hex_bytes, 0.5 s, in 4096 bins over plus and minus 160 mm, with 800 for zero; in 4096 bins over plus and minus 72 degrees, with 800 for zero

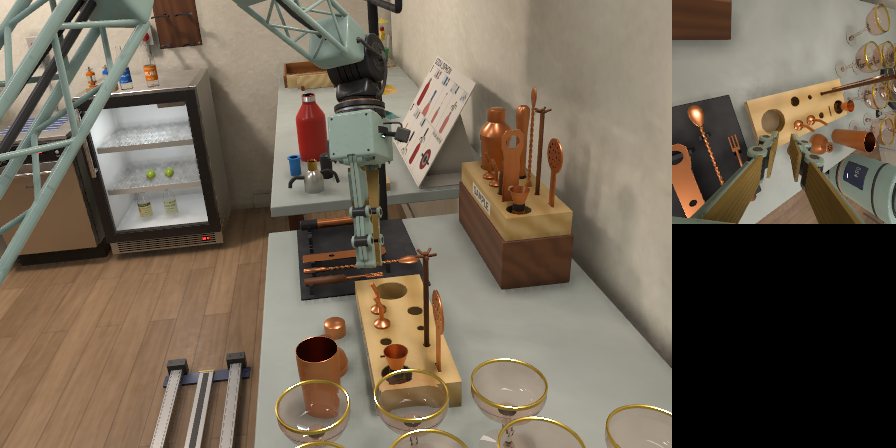R 17 499 927, -1 89 -45, -34 -42 -84, 22. Camera 613, -4 43 90, 100 8 0

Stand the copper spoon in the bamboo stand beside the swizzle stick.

531410776903576591DF6
